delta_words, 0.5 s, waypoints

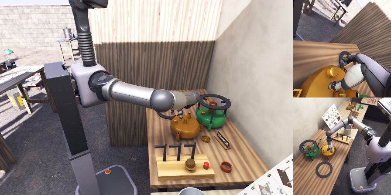R 180 577 816, -1 100 0, -48 0 88, 64, tips 12 2 104, 20 78 105, 5 78 105, -8 34 55. Base. Camera 697, 0 48 88, 100 1 0

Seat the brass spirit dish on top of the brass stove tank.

R right 31 up 17 near 13 ccw 43 open 2t500499500i500500500m500501500r500500500 B500500500
